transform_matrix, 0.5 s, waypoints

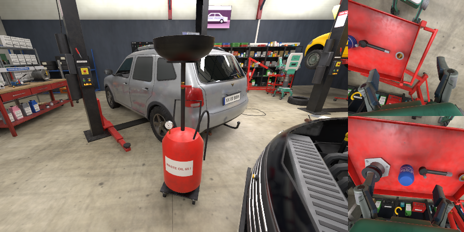R 516 -204 928, 18 -1 -98, 1 100 0, 116. L 482 124 991, -1 -2 -100, -58 82 -1, 116. Base. Camera -5434 3810 1409, 93 4 -36, 4 -100 -1
right matrix: -0.984 0.015 0.176 0.516 0.014 1.000 -0.006 -0.204 -0.176 -0.004 -0.984 0.928; gripper: 0.116
left matrix: -0.817 -0.576 -0.010 0.482 -0.576 0.817 -0.021 0.124 0.020 -0.012 -1.000 0.991; gripper: 0.116
base: 0.000 0.000 0.000

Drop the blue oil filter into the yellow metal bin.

right matrix: -0.978 0.017 0.207 0.560 0.017 1.000 0.000 -0.190 -0.207 0.003 -0.978 0.864
left matrix: -0.594 -0.805 -0.009 0.460 -0.804 0.593 -0.035 0.172 0.033 -0.013 -0.999 0.990
